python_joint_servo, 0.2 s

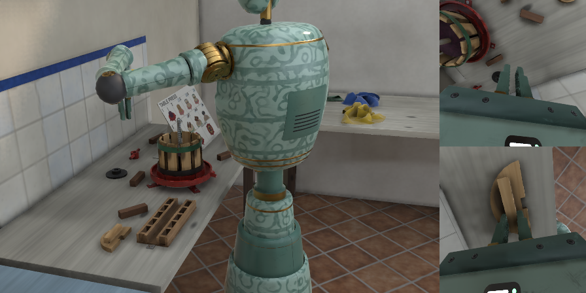R joints 58 26 -85 54 -146 75 72, 534 -278 33, 13 -18 -98, -82 -58 0, 17. L joints 40 80 -34 122 127 -121 77, 343 394 327, -1 0 -100, 4 100 0, 12. Torso joints 450. Base. Camera -1166 1125 821, 74 -57 -35, -61 -79 -2
right.servo_j([1.008, 0.451, -1.489, 0.950, -2.545, 1.305, 1.264])
right.gripper.move(0.017)
left.servo_j([0.706, 1.397, -0.595, 2.134, 2.218, -2.107, 1.339])
left.gripper.move(0.012)
torso.move(0.450)
base.move(0.000, 0.000, 0.000)

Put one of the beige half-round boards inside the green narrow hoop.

right.servo_j([1.034, 0.488, -1.500, 1.032, -2.554, 1.350, 1.273])
right.gripper.move(0.000)
left.servo_j([0.705, 1.399, -0.594, 2.135, 2.217, -2.106, 1.339])
